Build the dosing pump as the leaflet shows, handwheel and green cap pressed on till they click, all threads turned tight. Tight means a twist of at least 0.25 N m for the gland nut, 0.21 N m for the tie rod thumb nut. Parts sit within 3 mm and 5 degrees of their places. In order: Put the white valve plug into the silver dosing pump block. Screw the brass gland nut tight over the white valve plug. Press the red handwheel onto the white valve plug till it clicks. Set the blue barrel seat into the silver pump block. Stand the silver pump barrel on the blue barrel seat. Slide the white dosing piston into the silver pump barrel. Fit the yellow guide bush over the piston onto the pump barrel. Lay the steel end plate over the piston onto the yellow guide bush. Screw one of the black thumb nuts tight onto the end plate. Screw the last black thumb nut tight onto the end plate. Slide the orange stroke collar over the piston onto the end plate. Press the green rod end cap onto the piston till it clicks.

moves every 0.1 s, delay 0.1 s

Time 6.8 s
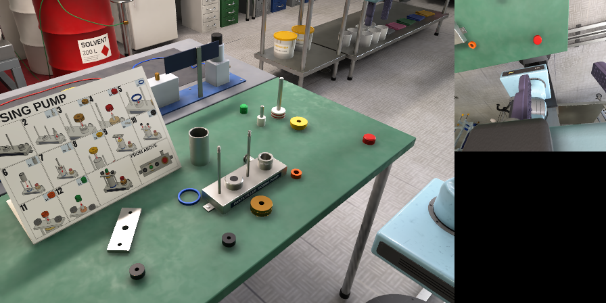C537 R597585510500600501575500566072e643538442

hold
B500502505
B500506518
B500512535
B500517550
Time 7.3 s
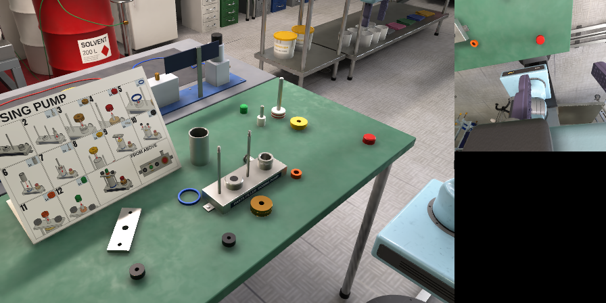C537 R592585507499600501572500569072e642538441

B501521560
B503523565
B503523564
B503520557
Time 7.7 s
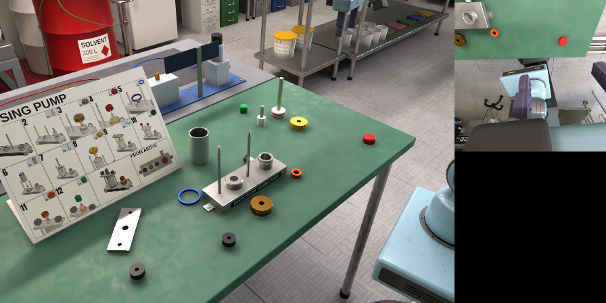C537 R569585486500600501558500581072e630538431

B504515545
B503509530
B501504514
hold
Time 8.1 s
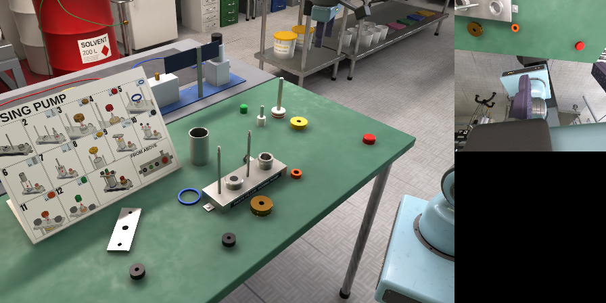C537 R555585470500600501548500588072e621538422

hold
hold
hold
hold
R495513510500498500495
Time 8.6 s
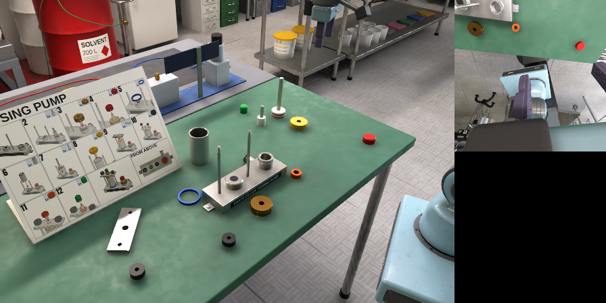C537 R555585470499600500548500588072e621538422

R489527521500496500487
R483540532500495500500
R481546536500495500487
R480548538500494500500
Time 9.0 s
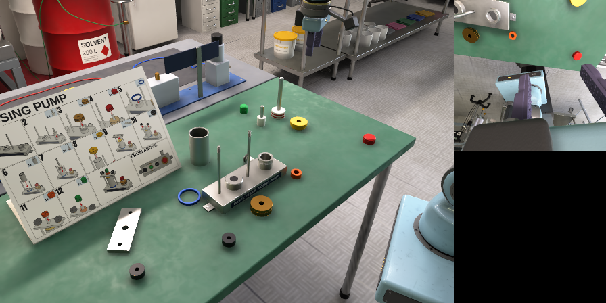C537 R551595478499600500543500590059e616540429

R480549539500494500491
R480549539500494500500
R480549539500494500491
R480549539500494500500
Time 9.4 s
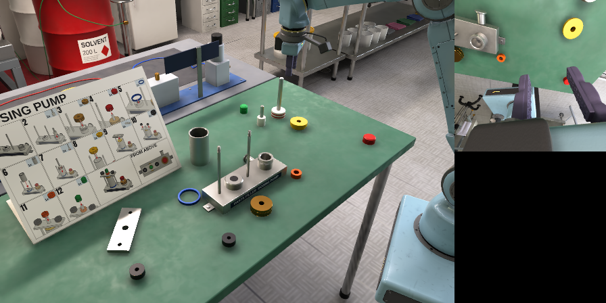C537 R542617495500600500535500594044e604549444

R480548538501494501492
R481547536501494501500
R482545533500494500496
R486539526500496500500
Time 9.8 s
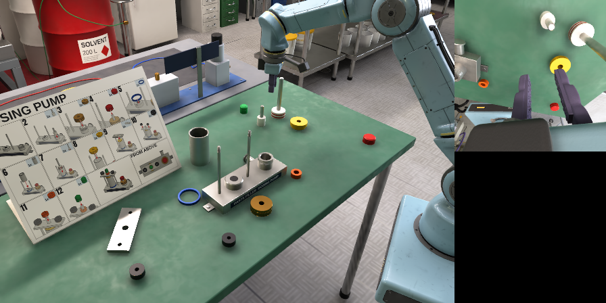C537 R533638512500600500526500597029e592563460

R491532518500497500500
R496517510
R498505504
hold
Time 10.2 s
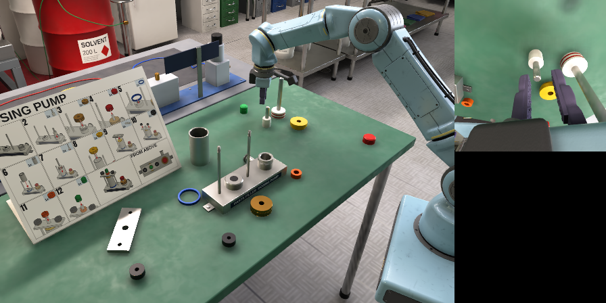C537 R529652520501600499521501598026e586574468

hold
R509498495501490500500
R519496489501479501500
R525494487500472501500
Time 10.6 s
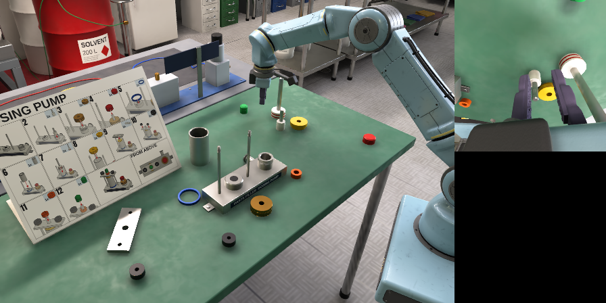C537 R530651519501600500515500599026e587573468

R525496487499470500500
R522502488500474500500
R516506491500481500500
R508505496500490500500
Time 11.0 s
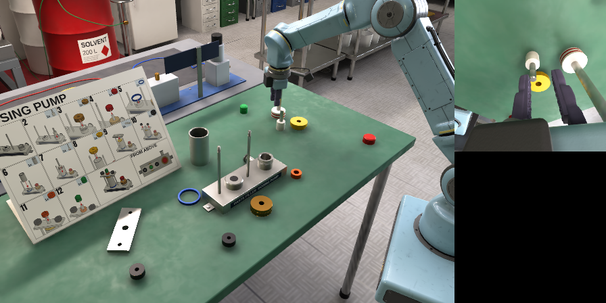C537 R541650514500600500474499597026e597565466

R503502499500497500500
hold
hold
R504502501
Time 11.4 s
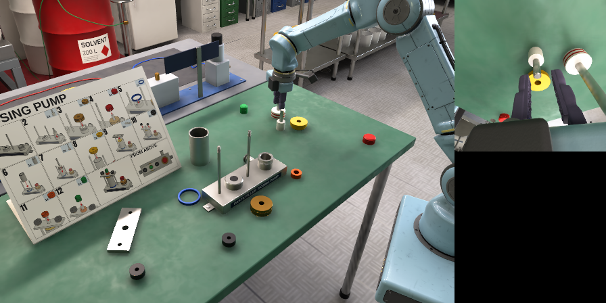C537 R543652513500600500465499594026e599564466

R508506501
R507512501
R504518501500500500497
R502521501
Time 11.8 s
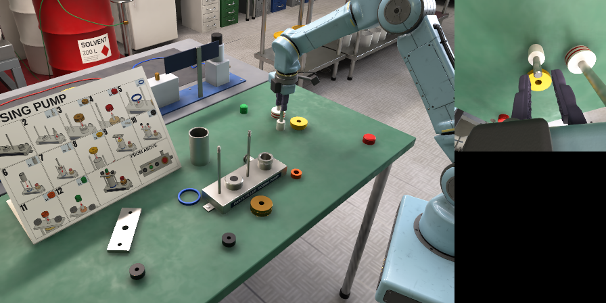C537 R545654513500600500465499594026e600564467

R501520501500500500493
R500513502
R499505502
hold
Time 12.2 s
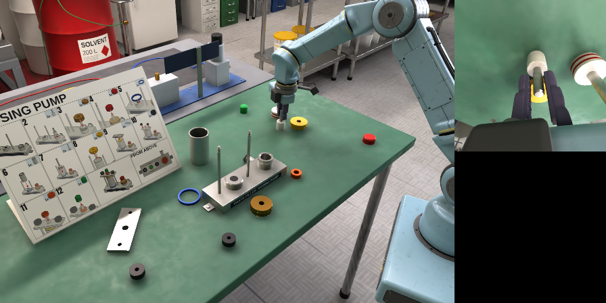C537 R546662514500600500465500594017e598567470

hold
R500500501500500500483
hold
hold
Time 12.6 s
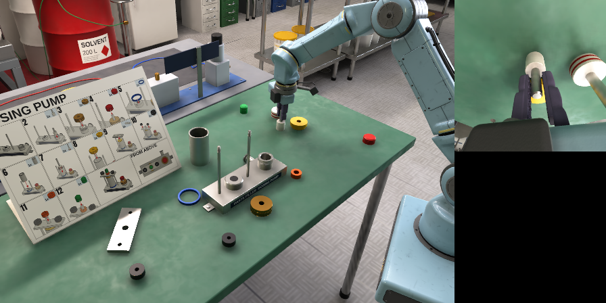C537 R545662514500600500465500594012e598567470

hold
hold
hold
hold
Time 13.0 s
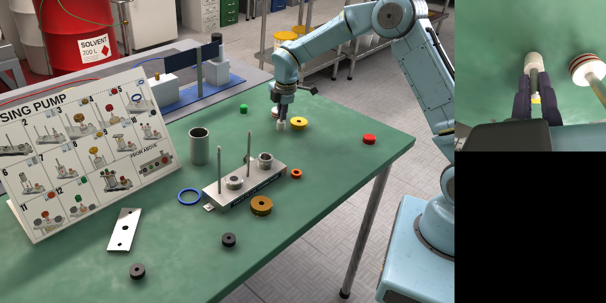C537 R545662514500600500465500594010e598567470

hold
R498487493
R495474485500501500500
R489469468
R484473453500502500500e501478471
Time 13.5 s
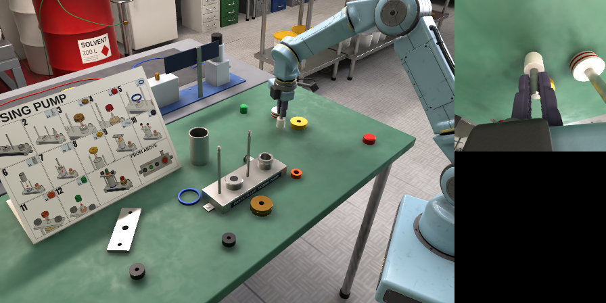C537 R544657511500600500466499594010e599564466

R481477444500503500500
R482480443500502500500
R481482442500502499500
R481484442500502499500
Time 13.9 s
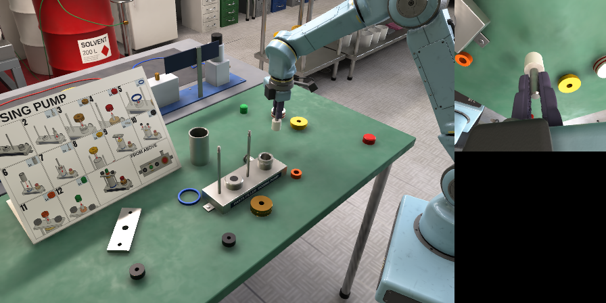C537 R537646489499600501469499595010e599555453

R482488445500502500500
R483493449499502500500
R486504460499502500500
R490513472
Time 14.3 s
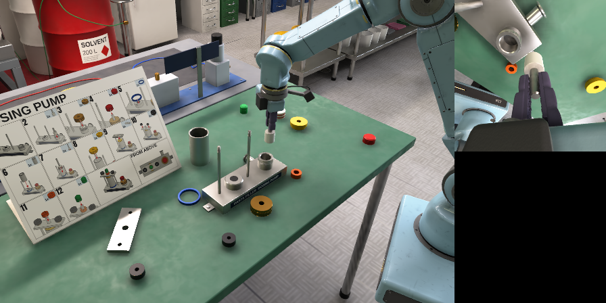C537 R529641464500600500472500596010e597550441

R496511487
R499504496
hold
hold
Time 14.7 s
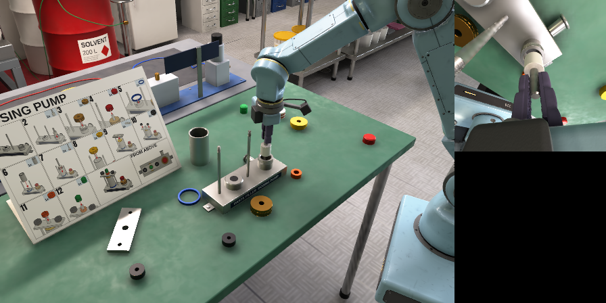C537 R527645456500600500473500596010e594551439

R501504500
R501509499
R501514499
R501516500
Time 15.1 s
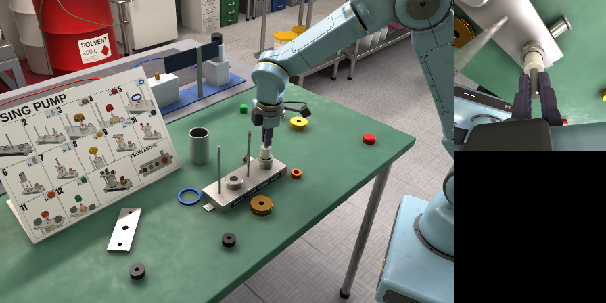C537 R527648456500600500473500596010e593551439

R500518500
R500521500500500500500
R500521500
R500519500
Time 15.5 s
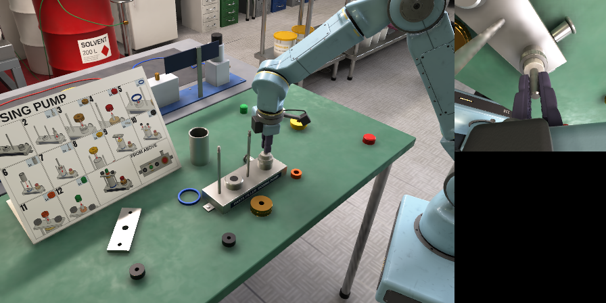C537 R527653456499600501473499596010e591553440

R500514500
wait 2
R500505500
R500501500499500500510
R500500500499500500507
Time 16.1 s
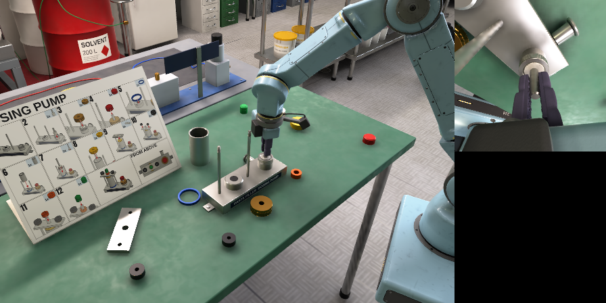C537 R527655456499600501473499596010e590554441

hold
hold
R500500500500500500503
R500500499
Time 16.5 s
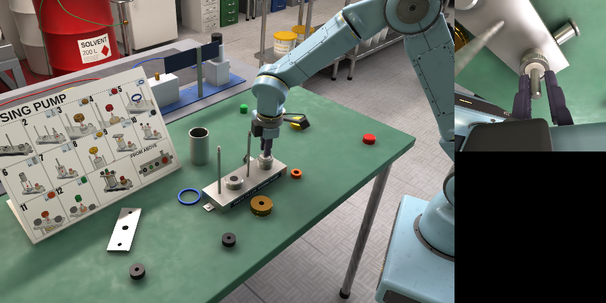C537 R527655456499600500473500596018e590554441

R501500498
hold
hold
hold
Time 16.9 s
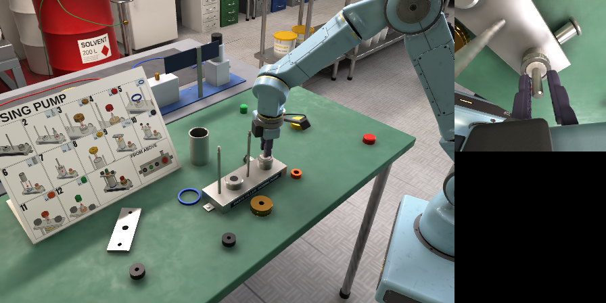C537 R527655455499600500473500596021e590554441

hold
hold
R500484500
R500466499500499499505
R502451493501493499500
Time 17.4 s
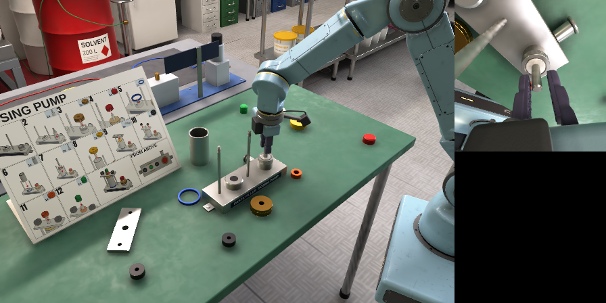C537 R527650455499600500473500596021e592553440

R503447487501484499514
R504454479501473498500
R505466474501464497512
R505479472501460497500
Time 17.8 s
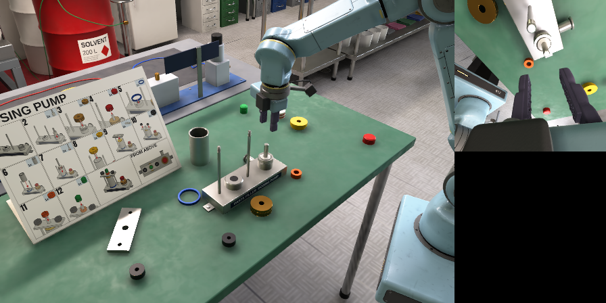C537 R529630448501600502445499584037e600546433

R505487472502460497512
R503494473502460498500
R501500474502460498513
R499507476503460499500
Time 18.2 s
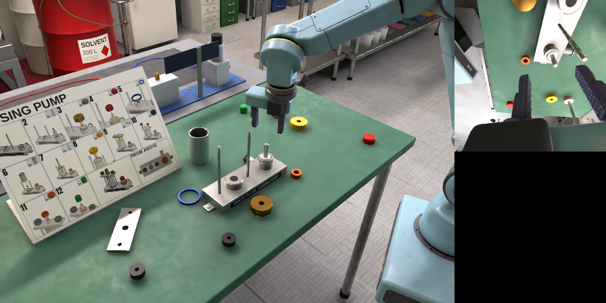C537 R531625436502600507407500537055e605543428

R498515476503461499509
R498528480502468500500e491505506
R498539485502476500500
R498544493501487500500
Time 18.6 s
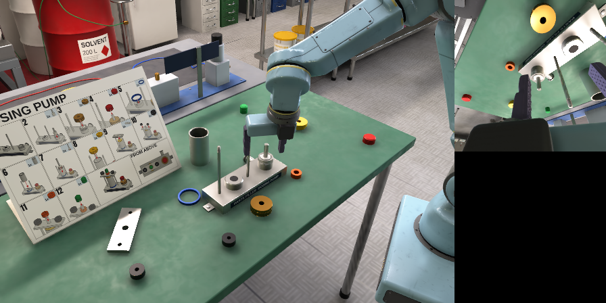C537 R530634427499599512401500484069e603544428

R499544496500495501500
R500543500
R501542500500500500500
R500540500
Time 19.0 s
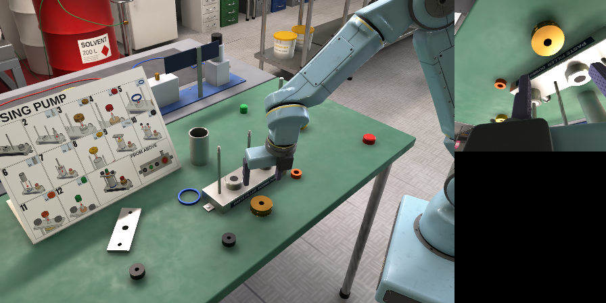C537 R530653425497599512403500476069e593549432

R500534500
R500520500
hold
hold
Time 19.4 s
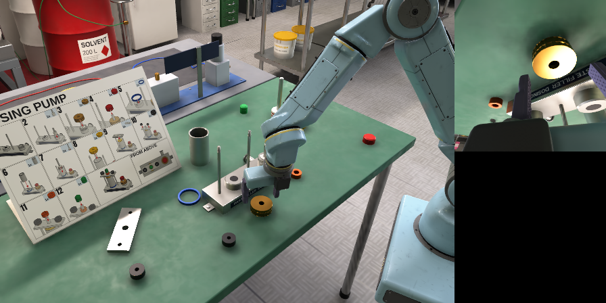C537 R530665425498599512403501476069e585555434

hold
hold
hold
R500507500499500501500
R499514500499500501497
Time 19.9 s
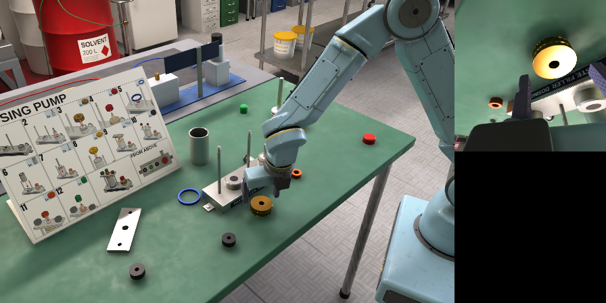C537 R529665425497599512403500476069e585555434

R499517500
R499515500500500501492
R499510500
R498504500500500500500
